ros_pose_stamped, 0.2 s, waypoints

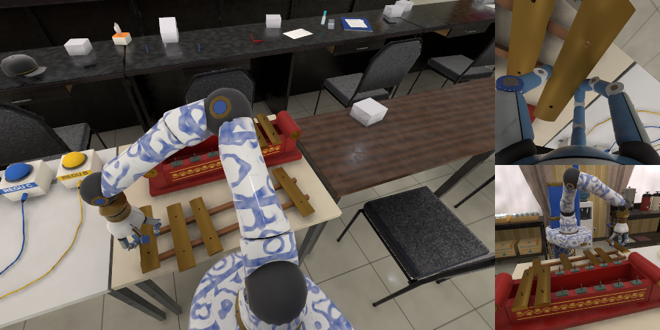R 429 194 92, 0 1 -100, 25 97 1, 29, tips 0 -49 146, 6 8 142, -6 8 142. Base. Camera 4 105 753, 53 -39 -75, -59 -81 0
pose: {position: {x: 0.4293, y: 0.1944, z: 0.0918}, orientation: {x: -0.125, y: -0.992, z: -0.005, w: 0.001}}
gripper: {position: 0.0292}
thumb: {thumb_x: 0.0000, thumb_y: -0.0486, thumb_z: 0.1461}
index: {index_x: 0.0059, index_y: 0.0076, index_z: 0.1417}
middle: {middle_x: -0.0058, middle_y: 0.0076, middle_z: 0.1416}
base: {forward: 0.0000, left: 0.0000, turn_left: 0.000}

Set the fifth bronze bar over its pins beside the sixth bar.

pose: {position: {x: 0.4322, y: 0.1863, z: 0.1425}, orientation: {x: -0.129, y: -0.992, z: 0.001, w: 0.000}}
gripper: {position: 0.0143}
thumb: {thumb_x: 0.0000, thumb_y: -0.0098, thumb_z: 0.1335}
index: {index_x: -0.0096, index_y: -0.0143, index_z: 0.1242}
middle: {middle_x: 0.0097, middle_y: -0.0148, middle_z: 0.1241}
base: {forward: 0.0000, left: -0.0002, turn_left: 0.000}
